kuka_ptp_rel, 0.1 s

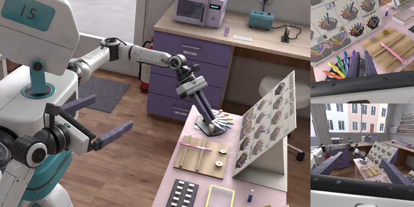R joints 49 64 0 141 -70 49 17, 326 -83 350, 39 92 -7, 91 -39 -12, 128. L joints 76 84 -71 96 -73 47 -24, 572 412 79, 67 -37 -64, -48 -88 0, 16. Torso joints 202. Base. Camera 625 -940 963, -17 83 -53, 96 26 9

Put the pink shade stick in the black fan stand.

R: PTP_REL {A1 0.06, A2 0.00, A3 -0.07, A4 0.00, A5 -0.03, A6 -0.01, A7 0.03}
L: PTP_REL {A1 0.14, A2 -0.07, A3 -0.27, A4 5.76, A5 -10.21, A6 0.26, A7 13.77}
